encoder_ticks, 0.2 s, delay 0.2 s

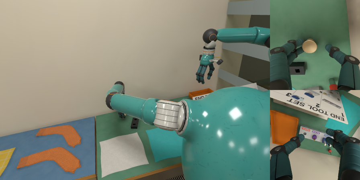R joints 126 55 -75 108 120 -93 -38, 374 -57 1134, 1 1 -100, -51 86 1, 52, tips 0 -35 145, 12 35 147, -12 34 146. L joints 74 64 -65 56 -90 79 -9, 571 449 827, 0 -2 -100, 96 -28 0, 51, tips 0 34 145, 12 -34 146, -12 -34 146. Torso joints 460. Base. Camera -438 358 1535, 89 -1 -46, -7 -99 -10
3482,2670,1193,3276,3410,989,1610,52,0,-35,145,12,35,147,-12,34,146,2889,2772,1312,2680,1019,2945,1945,51,0,34,145,12,-34,146,-12,-34,146,460,0,0,2048

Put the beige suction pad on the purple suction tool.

3483,2670,1193,3277,3410,989,1611,53,0,-35,145,12,35,147,-12,34,147,2880,2788,1314,2706,1021,2941,1954,52,0,35,145,12,-34,146,-12,-34,146,460,0,0,2048
